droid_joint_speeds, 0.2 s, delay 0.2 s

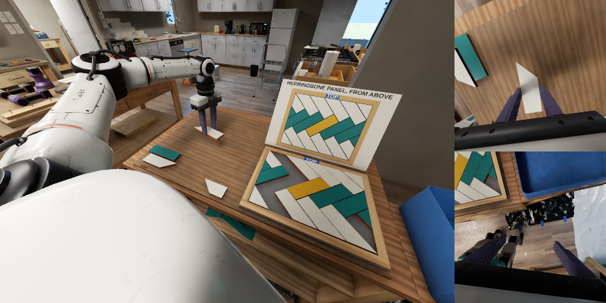R joints -14 126 33 119 -52 85 -138, 345 -293 252, 0 0 -100, 0 -100 0, 128. L joints 111 67 -119 69 101 -84 97, 481 541 97, 0 0 -100, 99 12 0, 47. Torso joints 396. Base. Head 46 42. Camera 128 60 492, 52 53 -67, 72 -70 0

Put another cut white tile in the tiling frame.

[-0.01, 0.00, -0.01, 0.02, -0.01, -0.02, 0.01, 0.00, -0.06, -0.52, -0.04, 0.08, 0.17, 0.18, 0.11, 0.71, 0.007, 0.000, 0.000, 0.00, 0.00, 0.00]
